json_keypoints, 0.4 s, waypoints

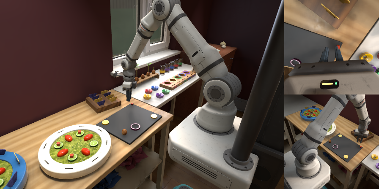R 582 -29 872, -1 1 -100, 47 -88 -1, 20. Base. Camera -101 689 1406, 56 -69 -45, -77 -64 3
{"arm": {"points": [582.7, -30.4, 991.9, 572.3, -11.3, 872.2, 591.0, -46.9, 871.6]}, "base": [0.0, 0.0, 0.000]}

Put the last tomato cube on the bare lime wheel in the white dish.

{"arm": {"points": [585.0, -59.5, 970.1, 574.9, -40.7, 850.3, 592.5, -76.9, 849.9]}, "base": [0.1, 0.1, 0.000]}
